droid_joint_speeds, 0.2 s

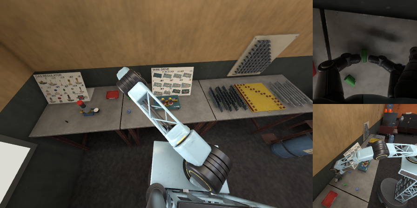R joints -50 73 -27 57 24 50 106, 794 527 879, 14 -4 -99, 19 -98 7, 18, tips 0 -23 157, 30 122 158, 0 18 158, -30 122 159. Torso joints 630. Base. Camera 12 209 1769, 56 4 -83, 7 -100 0

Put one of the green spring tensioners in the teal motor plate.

[0.00, 0.07, -0.03, -0.04, 0.05, -0.01, -0.02, 0.90, 0.000, 0.000, 0.000, 0.000, 0.007, -0.003, 0.000, 0.000, 0.000, 0.000, 0.007, -0.003, 0.000, 0.000, 0.000, 0.00]
